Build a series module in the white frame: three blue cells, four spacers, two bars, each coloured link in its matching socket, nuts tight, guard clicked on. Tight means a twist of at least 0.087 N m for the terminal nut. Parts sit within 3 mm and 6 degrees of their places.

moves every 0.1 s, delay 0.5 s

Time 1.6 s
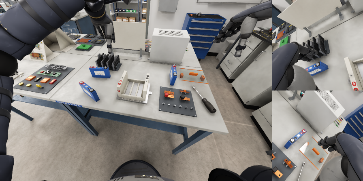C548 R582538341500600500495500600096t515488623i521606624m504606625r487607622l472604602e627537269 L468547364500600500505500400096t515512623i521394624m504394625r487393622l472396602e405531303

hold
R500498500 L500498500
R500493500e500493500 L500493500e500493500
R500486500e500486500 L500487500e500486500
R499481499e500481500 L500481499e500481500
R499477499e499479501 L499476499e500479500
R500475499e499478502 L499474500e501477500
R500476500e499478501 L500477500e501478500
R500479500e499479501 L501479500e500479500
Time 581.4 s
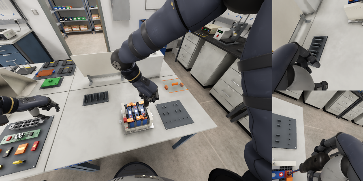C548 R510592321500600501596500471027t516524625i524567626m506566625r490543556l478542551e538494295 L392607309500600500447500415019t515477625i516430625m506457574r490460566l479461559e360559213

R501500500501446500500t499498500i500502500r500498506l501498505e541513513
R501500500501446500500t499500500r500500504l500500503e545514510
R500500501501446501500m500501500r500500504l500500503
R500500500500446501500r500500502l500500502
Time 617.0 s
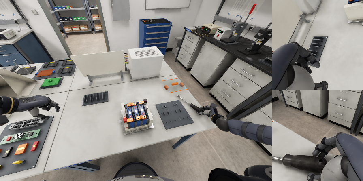C548 R620661344467579552584500554039t514520624i524573625m507573625r490542557l478541552e632567253 L392607309500600500447500415019t515477625i516430625m506457574r490460566l479461559e360558213

R500492500r500500502
R500480500r500500502l500500501
R501473499r500500502
R500472499
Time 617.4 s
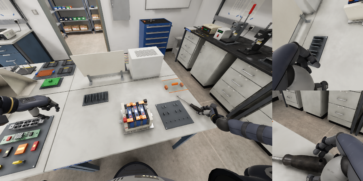C548 R620661344467579552584500554043t515518624i524575625m507576625r490541562l479539558e632567253 L392607309500600500447500415019t515477625i516430625m506457574r490460566l479461559e360558213

R500466500r500499501
R500458500
R500453500
R500452500
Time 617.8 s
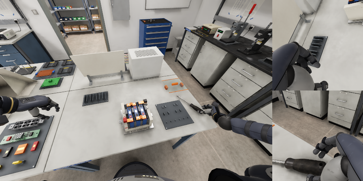C548 R620656344467579552584500554044t515518624i524577626m507576625r490541565l478539559e633564252 L392607309500600500447500415019t515477625i516430625m506457574r490460566l479461559e360558213

R500460500
R499471500
R500484501
R501494501
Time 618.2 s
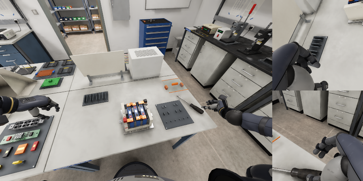C548 R620639344467579552584500554044t515518624i524577626m507576625r490540566l478539559e634556246 L392607309500600500447500415019t515477625i516430625m506457574r490460566l479461559e360558213

hold
hold
hold
B503500507
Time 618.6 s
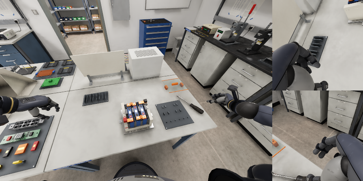C548 R620624344467579552584500554044t515518624i524577626m507576625r490540566l478539559e635548239 L392607309500600500447500415019t515477625i516430625m506457574r490460566l479461559e360558213

B509500523
R498501502500499500500 L499501501 B516501540
B519501547
R497501504 L498502503 B519501543
B515500532
